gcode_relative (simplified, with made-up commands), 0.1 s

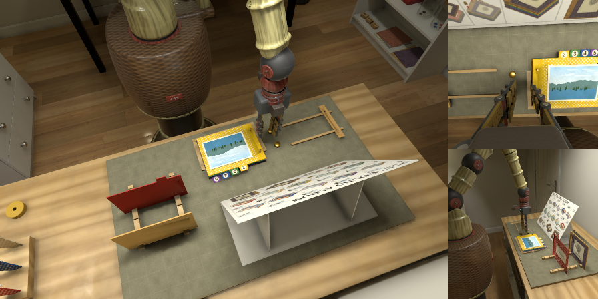R 468 264 80, 0 0 -100, 4 -100 0, 34. Base. Camera 943 12 831, -51 11 -85, 28 96 -4

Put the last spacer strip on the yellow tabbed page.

G91 G1 X-1.4 Y23.5 Z-1.5
